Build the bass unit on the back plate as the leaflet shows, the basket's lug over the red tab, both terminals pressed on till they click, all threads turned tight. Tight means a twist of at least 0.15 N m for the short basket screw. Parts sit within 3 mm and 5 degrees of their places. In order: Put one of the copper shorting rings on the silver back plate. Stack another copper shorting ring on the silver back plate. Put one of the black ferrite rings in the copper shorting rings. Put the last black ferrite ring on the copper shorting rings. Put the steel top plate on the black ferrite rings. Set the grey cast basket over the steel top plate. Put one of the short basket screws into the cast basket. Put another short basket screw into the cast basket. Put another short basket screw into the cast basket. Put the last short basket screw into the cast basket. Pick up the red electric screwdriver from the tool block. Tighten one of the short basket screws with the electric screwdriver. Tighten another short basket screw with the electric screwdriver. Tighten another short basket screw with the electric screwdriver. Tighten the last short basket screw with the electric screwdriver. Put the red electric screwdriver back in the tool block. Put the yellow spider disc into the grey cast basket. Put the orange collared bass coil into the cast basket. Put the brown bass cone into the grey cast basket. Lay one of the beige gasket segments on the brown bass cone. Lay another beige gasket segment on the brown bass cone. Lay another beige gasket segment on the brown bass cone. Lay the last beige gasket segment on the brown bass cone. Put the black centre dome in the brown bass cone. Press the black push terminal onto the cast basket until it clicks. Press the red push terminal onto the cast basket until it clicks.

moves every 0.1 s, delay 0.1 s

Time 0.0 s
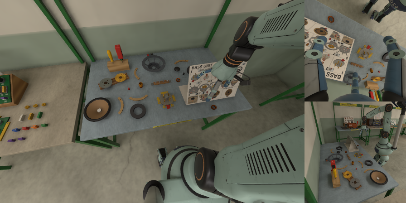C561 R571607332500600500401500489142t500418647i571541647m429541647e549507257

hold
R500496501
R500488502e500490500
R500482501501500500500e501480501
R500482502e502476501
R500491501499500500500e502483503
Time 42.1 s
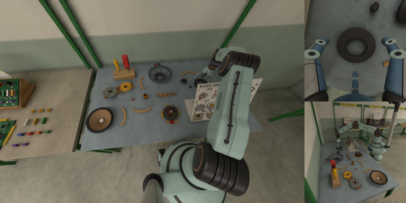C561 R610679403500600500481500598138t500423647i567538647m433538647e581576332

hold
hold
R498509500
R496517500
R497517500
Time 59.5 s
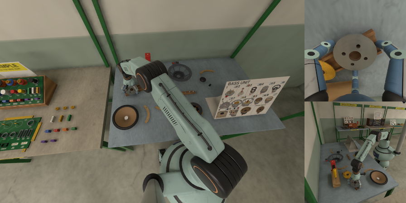C561 R451684383500600500419500558111t500433647i553530646m446531646e497579323

Rt500499499i499500500m502499500
Rt500507500i493497501m508496501
Rt500514500i485492500m516491500
Rt500519501i477487499m524486499
Rt500517500i476486498m525486498
Rm525486498
Ri477487498
hold
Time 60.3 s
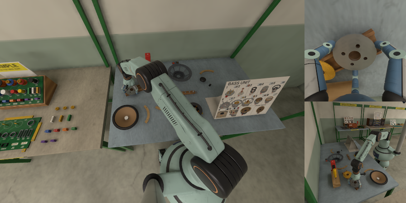C561 R451684383500600500419500558104t500439647i551529647m448530646e497579323

hold
R501493500
R502486499
R509480498
R519477495501501500500
R532478491500502500500
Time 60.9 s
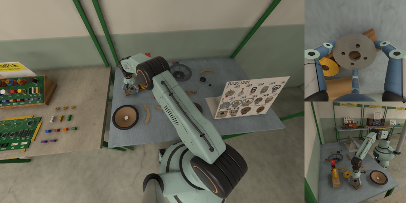C561 R456678382500600500419500559104t500439647i551529647m448530646e500570321

R542480487499503500500
R548483486500503500500
R549485485500503500500
R550487485499503499500
R550489485499504499500i476489498m524485498
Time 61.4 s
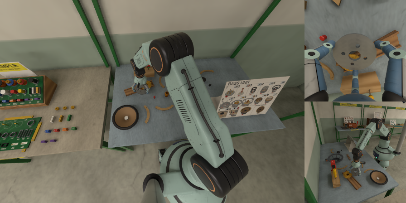C561 R481670374500600501423499563104t500439647i551529647m448530646e514549318

R550490486499504499500
R551491486499504500500
R550492485500504500500
R550492485500504499500
R550492485499504499500
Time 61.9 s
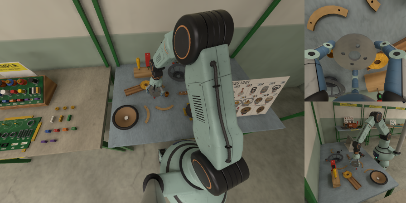C561 R509666367499600501428499569104t500439647i551529647m448530646e528537313

R551493485499504499500
R550494486500504499500
R550495485500504499500
R551495485499504500500
R550495486499504500500
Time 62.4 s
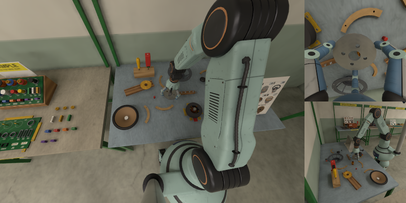C561 R536663359499600500433499574104t500439647i551529647m448530646e543529309

R551496485500504499500
R550497485500504499500
R550498486499504499500
R551499486499503499500
R549501486500503499500
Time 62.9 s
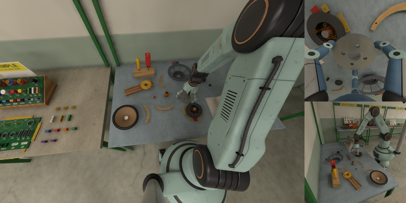C561 R562663352499600500438500578104t500439647i551529647m448530646e554527306

R546503486500503499500
R537505489500502499500
R526508493500502500500
R514512496i477488498m525487498
R505513499
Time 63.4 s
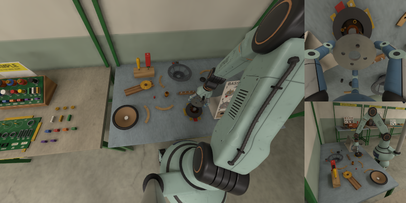C561 R582667346499600500442499581104t500439647i551529647m448530646e567529306

R501507500500500499500
hold
hold
R497501494
R494503487500500499500
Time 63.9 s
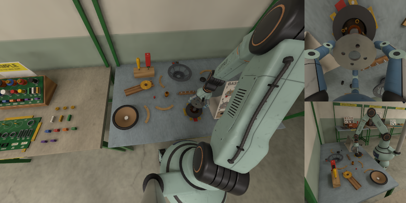C561 R582670345500600500442500581104t500439647i551529647m448530646e567530308

R492503482499500499500
R492503481
R492505483
R494505486499500499500
R496504491
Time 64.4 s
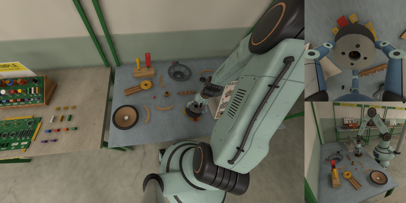C561 R578673336501600499442502581104t500439647i551529647m448530647e566529307

R498503496
R499502498
hold
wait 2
R500499500
R500501500
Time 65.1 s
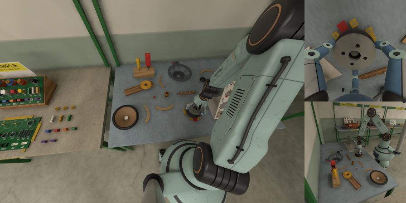C561 R578675335502600499442502581104t500439647i551529647m448530646e566530308

R500503500
R500503500
R500503500
R500503500
R500503500
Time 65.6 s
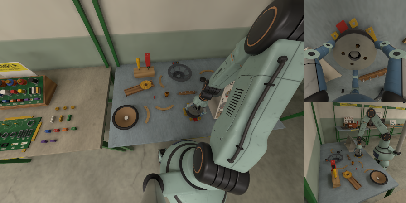C561 R578677335502600499442502581104t500439647i551529647m448530646e566532310

R500503500i476489498m524486498
R500502500
R500498500
hold
hold
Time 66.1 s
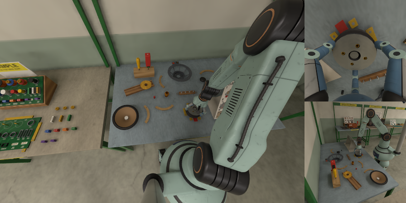C561 R578677335501600499442502581104t500439647i550529647m448530646e567532310

hold
hold
hold
R501500500t500510500i486493500m515491500
Rt500502500i498499500m503499500
Rt500498500i501501500m499501500
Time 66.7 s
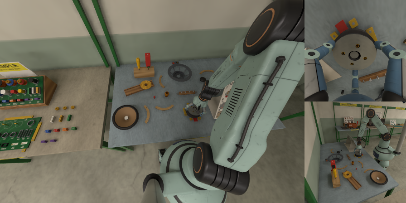C561 R578678335501600499441502581105t500438647i551530647m448530647e567532310

Rt500496500i503502500m497502500
Rt500493500i507504500m493503500
Rt500493500i509505500m492504500
Rt500496500i506503500m495503500
Rm499501500
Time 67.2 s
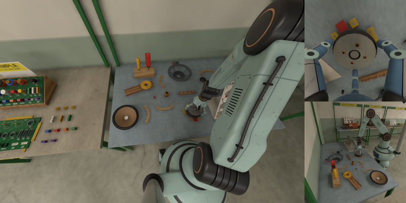C561 R578678335502600499442502581122t500430647i559534647m440534647e567532310

Rt500501500
hold
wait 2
R500491500
R500481501
R499478506500496500500
